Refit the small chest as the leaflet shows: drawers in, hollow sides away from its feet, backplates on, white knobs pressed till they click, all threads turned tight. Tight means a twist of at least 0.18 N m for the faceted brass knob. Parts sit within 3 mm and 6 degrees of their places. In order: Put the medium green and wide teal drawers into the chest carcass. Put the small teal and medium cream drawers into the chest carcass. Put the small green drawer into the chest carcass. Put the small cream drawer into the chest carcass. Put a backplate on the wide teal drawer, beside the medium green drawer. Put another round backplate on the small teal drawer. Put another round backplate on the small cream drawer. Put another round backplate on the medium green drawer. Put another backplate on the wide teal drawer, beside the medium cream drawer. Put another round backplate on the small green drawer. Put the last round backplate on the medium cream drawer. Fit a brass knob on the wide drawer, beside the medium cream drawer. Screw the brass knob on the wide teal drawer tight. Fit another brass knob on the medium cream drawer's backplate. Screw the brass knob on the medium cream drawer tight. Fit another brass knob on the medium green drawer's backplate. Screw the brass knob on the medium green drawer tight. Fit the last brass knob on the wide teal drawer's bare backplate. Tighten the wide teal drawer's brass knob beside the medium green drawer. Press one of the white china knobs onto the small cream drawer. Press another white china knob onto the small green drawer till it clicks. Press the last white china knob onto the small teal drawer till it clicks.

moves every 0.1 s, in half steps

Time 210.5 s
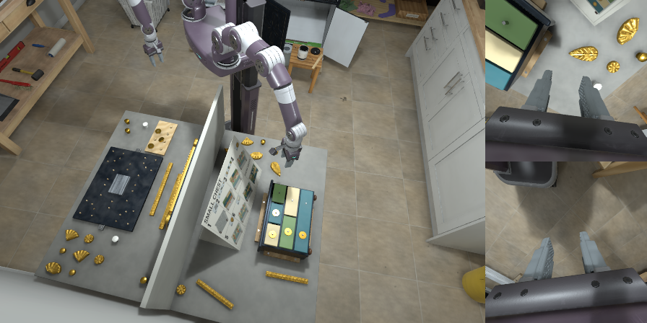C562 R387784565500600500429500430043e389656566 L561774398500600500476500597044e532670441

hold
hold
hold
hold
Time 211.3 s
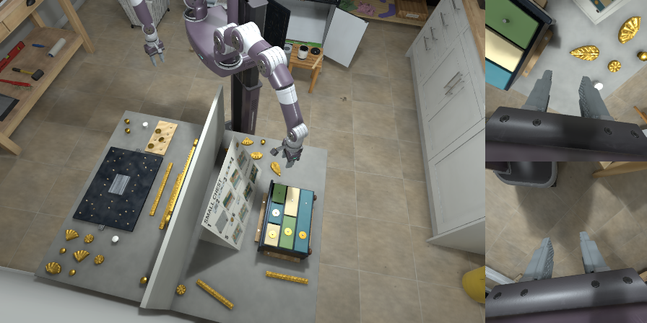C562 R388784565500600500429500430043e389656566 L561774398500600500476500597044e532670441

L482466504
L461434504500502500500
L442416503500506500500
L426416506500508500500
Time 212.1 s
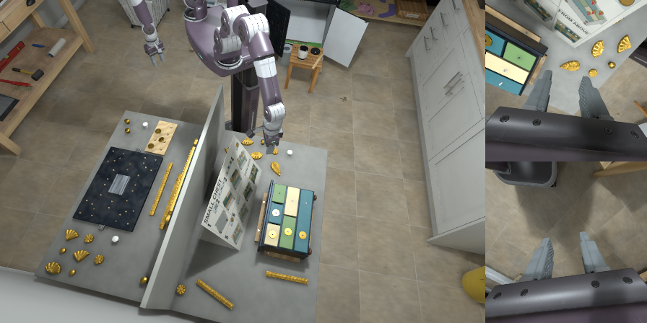C562 R388784565500600500429500430043e389657566 L534746400501600500486500599044e515644448

L404434519501516503500
L400438522501518503500
L399442524502520501500
L397446527502522501500
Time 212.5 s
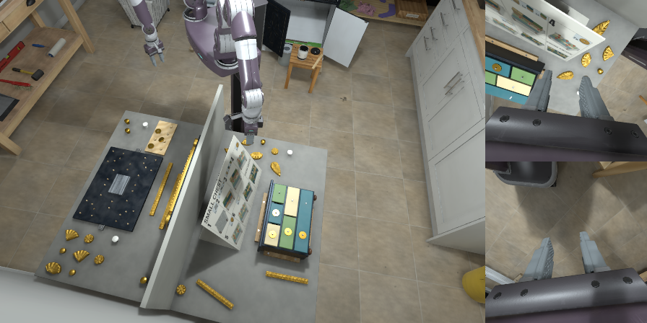C562 R388784565500600500429500430043e389656566 L514734404501600500499500600044e503634455

L396452529501524503500
L395456532501524503500
L394464534501526503500
L393470536499528502500
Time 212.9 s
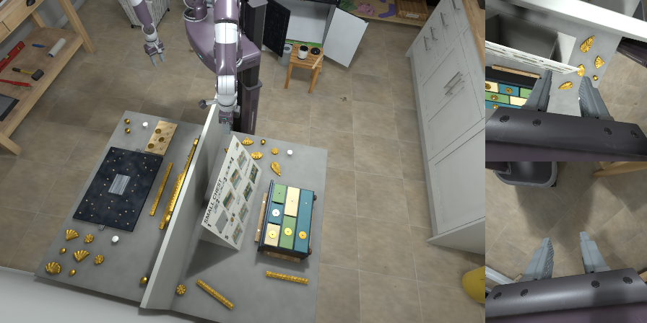C562 R387784565500600500429500430043e389656566 L492726410501600500517500598044e492627464

L393478536499530502500
L392486538502532501500
L392496538502532501500
L390506537501532503500
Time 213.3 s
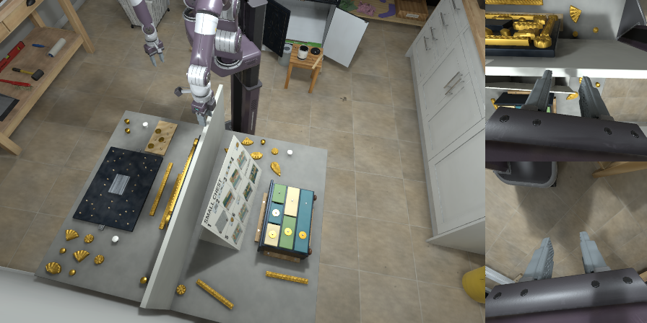C562 R387784565500600500429500430043e389656566 L469724417501600500539500592044e483624470

L392516538501534503500
L396528538501534503500
L400540535501534503500
L403548534501532503500
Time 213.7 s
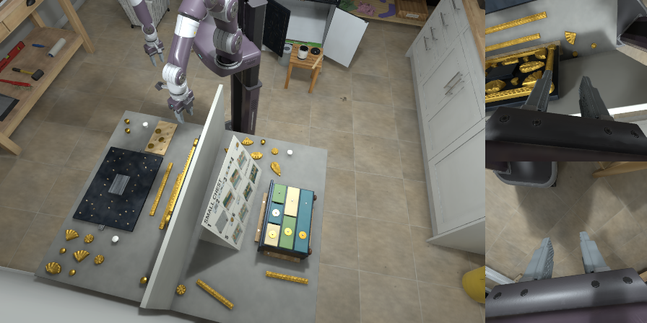C562 R387784565500600500429500430043e389656566 L447731424501600500560499580044e474627470

L406558532501532503500
L413566531501532503500
L417574528499530502500
L420578528499528502500
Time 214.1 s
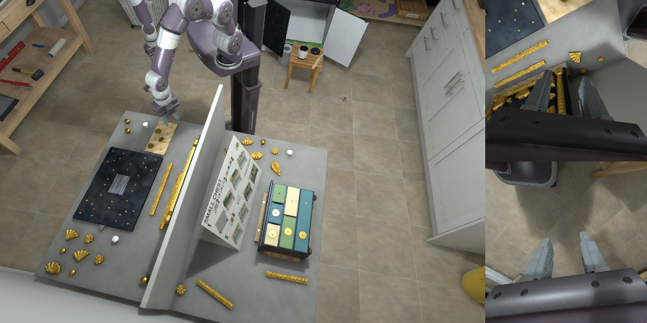C562 R387784565500600500429500430043e389656566 L429745429501600500575499566044e460635465

L425584526499528502500
L429586523500528504500
L431590523500526504500
L434592522499524502500
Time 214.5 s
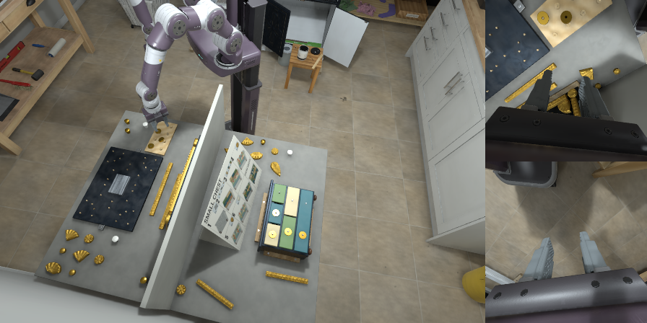C562 R387784565500600500429500430043e389656566 L414764434501600500586499550044e446648462

L437594521499524502500
L440596520499524502500
L442598519499524502500
L446598517499522502500
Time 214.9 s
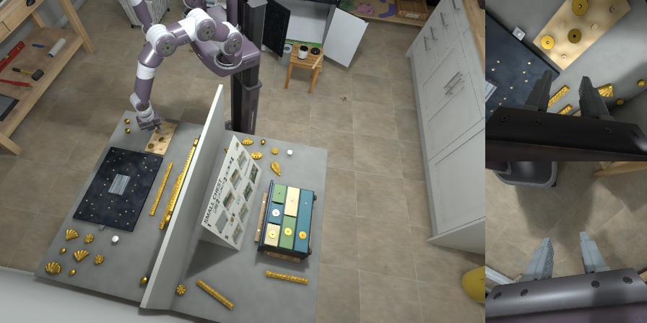C562 R387784565500600500429500430043e389656566 L401784437501600500594499535044e434667461

L447600515500522504500
L449600516500522504500
L459588512499518502500
L472570510499512502500
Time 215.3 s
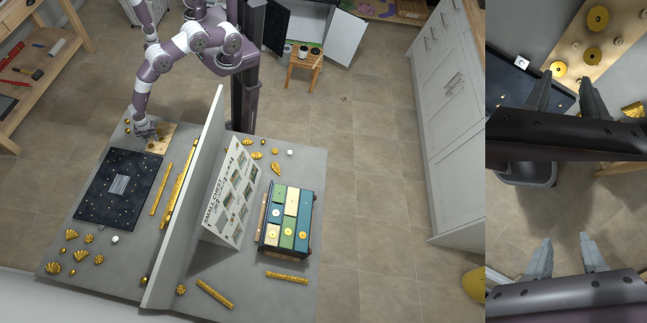C562 R387784565500600500429500430043e389656566 L392803440501600500597499522044e427688462

L486540506
hold
hold
L502498501499502502500
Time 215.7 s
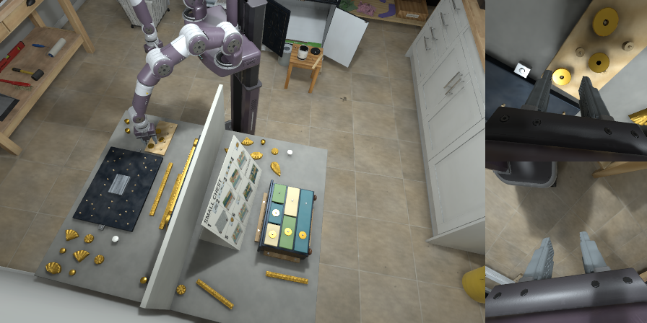C562 R387784565500600500429500430043e389656566 L390807440500600500598500521044e426693463

hold
hold
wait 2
L503498499
L504498497
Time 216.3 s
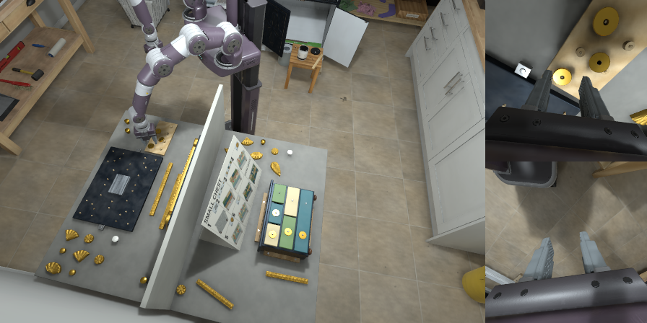C562 R387784565500600500429500430043e389656566 L390807440500600500598500520044e426693463

hold
hold
hold
L497510496
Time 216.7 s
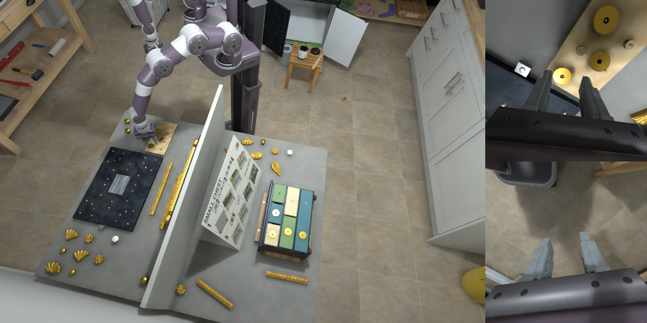C562 R387784565500600500429500430043e389656566 L390807440500600500598500520044e426693463

L493522492502498501500
L494528494
L498524499
L502514501
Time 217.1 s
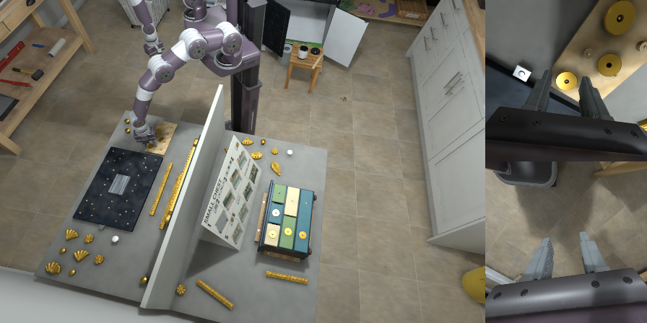C562 R387784565500600500429500430043e389656566 L389812439500600501598500521044e426700462

hold
hold
hold
L502498501500500500483
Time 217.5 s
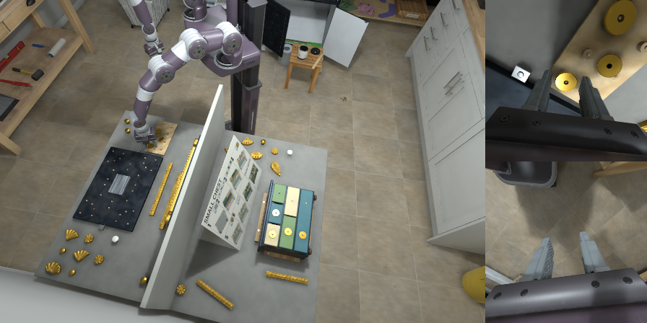C562 R387784565500600500429500430043e389656566 L389812439500600501598500521044e426701462

hold
hold
hold
L502496501
R503500506 L502488501
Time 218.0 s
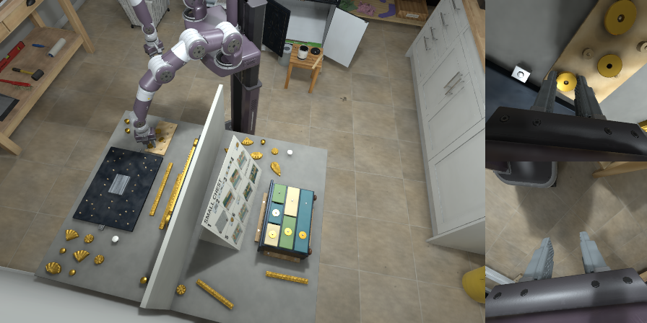C562 R387784565500600500429500430043e389656566 L389812439500600501598500521030e426701462

R506500510 L504474500
L517450498
R504498505 L532426495500498500500
L548410491500496500500
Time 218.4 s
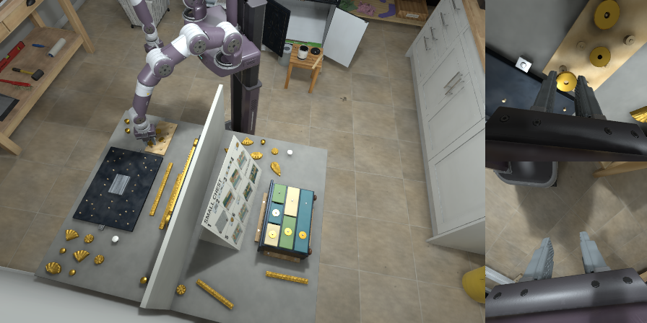C562 R388784567500600500429500430043e389657567 L392803438499600500598501522030e427690461

L558404490501492498500
L560400489501490498500
L560398489501488498500
L558398488501488498500
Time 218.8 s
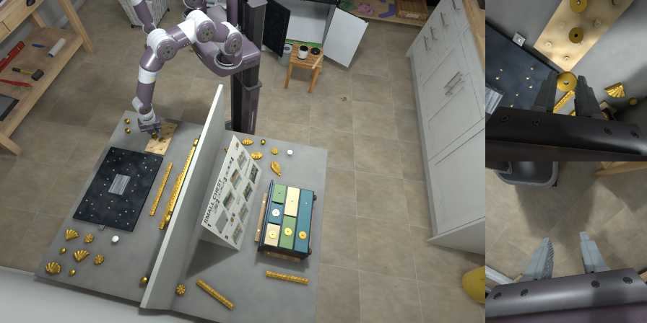C562 R388784567500600500429500430043e389657567 L404783436498600500596502528030e435667460

L558398488502486496500
L557398487502486496500
L556396489501486498500
L556396489501486498500
